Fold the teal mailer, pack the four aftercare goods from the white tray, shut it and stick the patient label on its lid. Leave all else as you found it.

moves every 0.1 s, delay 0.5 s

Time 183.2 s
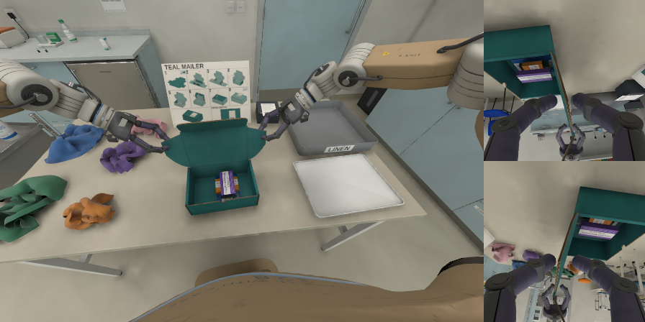C551 R518593356431572492520508402018t500481646i500517646e593523309 L440593343568572513487494599018t500518646i500484646e387528275 E490550

Rt500504500i500495500 Lt500496500i500505500
Rt500504500i500495500 Lt500496500i500505500
Rt500505500i500495500 Lt500496500i500505500
Rt500505500i500495500 Lt500496500i500505500
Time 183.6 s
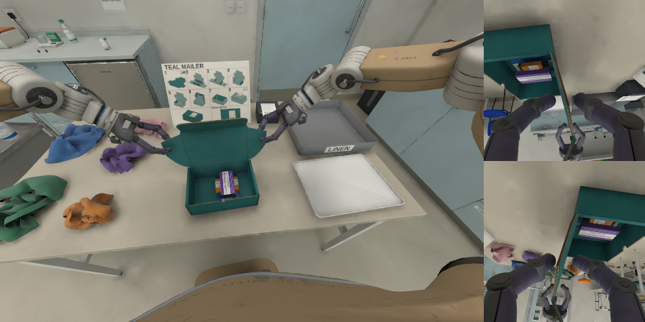C550 R518593356431572492520509402014t500485646i500515647e593523309 L440593343568572514487493599016t500517646i500484647e386528275 E490550

Rt500501500i500499500 Lt500496500i500505500
Rt500506497i500491496 Lt500498500i500501499
Rt500512494i500482491 Lt500495497i500510495
Rt500516491i500477486 L501499499t500489494i500518490
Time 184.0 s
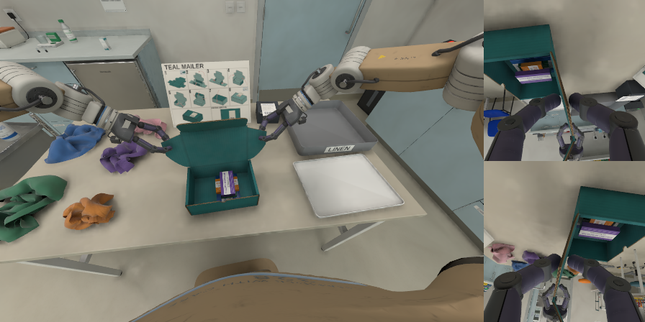C551 R518593356431572492520509402004t500489646i500510647e593523309 L440593343568572514487493599006t500513646i500489647e386528275 E490550

Rt500515492i500478487 Lt500485492i500524486
R500498499501500500500t500516492i500477488 Li500523488
Li500522488
hold
hold
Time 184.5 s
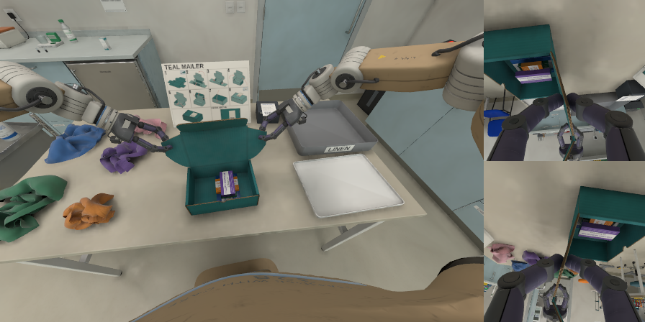C551 R518593356431572492520508402000t500492646i500507646e593523309 L441593344568572514487493599000t500509645i500493646e387528275 E490550

hold
R501499498498503500500 L500499498498498500500
R501499498495506500500 L500499498495495499500
R501499498491510499500 L500499498492490498500
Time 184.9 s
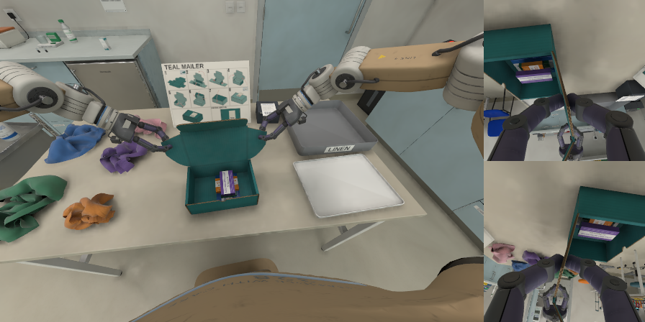C551 R518593356431572492520509402000t500493646i500507646e593523309 L441593344568572513487494599000t500508645i500494646e387528275 E490550

R501499498488513498500 L500499497489487498500
R500500498486514498500 L500500497487486498500
R501500498486515499500 L500500498486485497500
R501500498486515498500 L500501498485484497500
R501501497485516498500 L500501497485484497500
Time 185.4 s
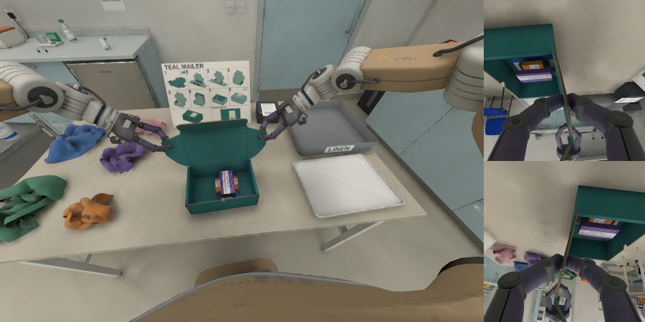C551 R518593356431572493515504401000t500493646i500507646e594524309 L441593344568572513482498598000t500508645i500494646e386528275 E490550

R501501493488519501500 L501501493489482496500
R501500490491522503500 L503501490493478495500
R501499487492524504500 L503500487495476494500
R500499487492524504500 L504500488495477494500
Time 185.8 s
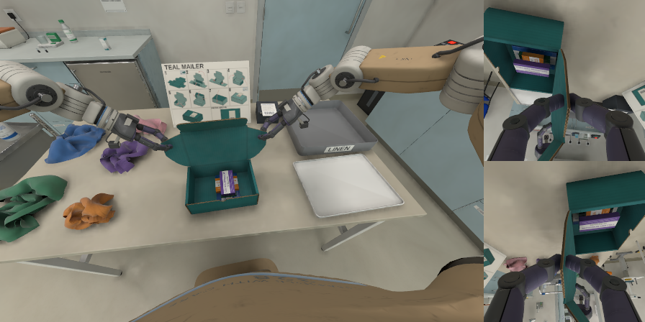C550 R518593356431572493494485401000t500493645i500507646e594525309 L441593343568572514463517591000t500508645i500494646e386530276 E490550

R498499487491523504500 L506500488493477493500
R496499486489523504500 L508499487491478492500
R493499484487521505500 L512499487489480491500
R489498483485520506500e505505497 L516499487488481490500e496506494
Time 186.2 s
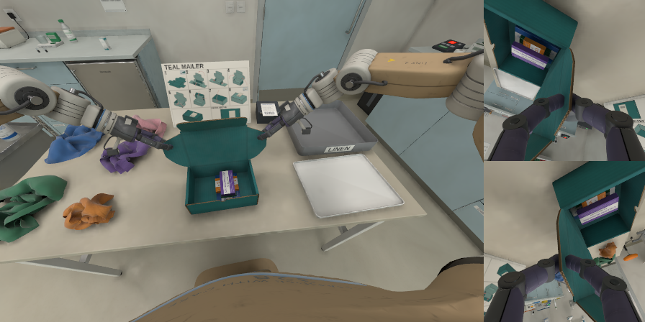C550 R518593354429570501468469411000t500493645i500507646e603529306 L441593342567570523441532574000t500508645i500494646e378535269 E490550

R485498483486518507500e502504500 L519499488489482490500
R483499483489517507500 L521500489491483490500
R482499485493514507500t500513494i500475486 L522500491496486492500
R482500484498511506500 L522501490500490493500t500489495
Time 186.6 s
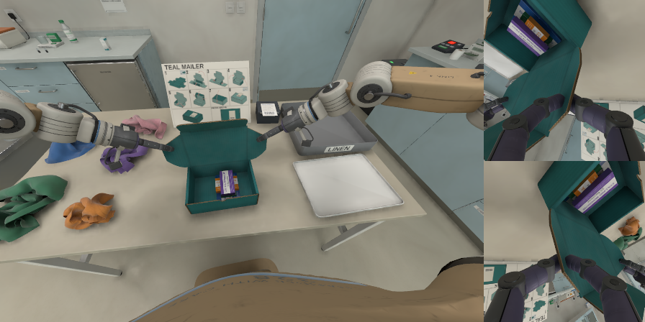C550 R517593350428568514446458427000t500493645i500507646e609531303 L443593338564568536426543552000t500508645i500494646e373539263 E490550

R489506479504505505500 L517507483505495497500
R496512473508500503500 L512513475509499499500i500526485
R501517469510498502500t500511495i500472483 L509518469511502501500
R501519470511497502500 L508520470511504502500t500491497
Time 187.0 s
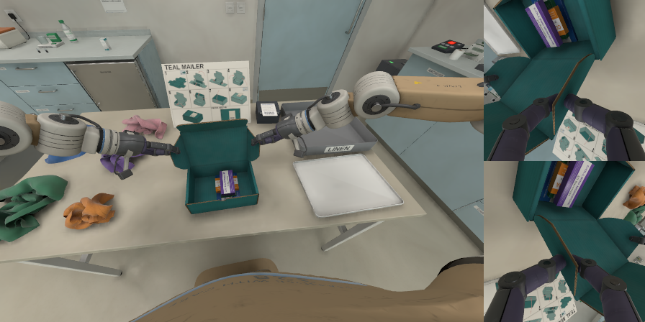C550 R511592343427564523433440456000t500495644i500509648e611534302 L450592334562565544423560522000t500506644i500492647e371542260 E490550

R501523472514496502500 L508524473513505503500
R501526474516495502500 L507527475515505504500
R502529477516496502500t500510496i500471483e506539485 L506530477515504504500
R501530481514497502500 L504531482514503503500
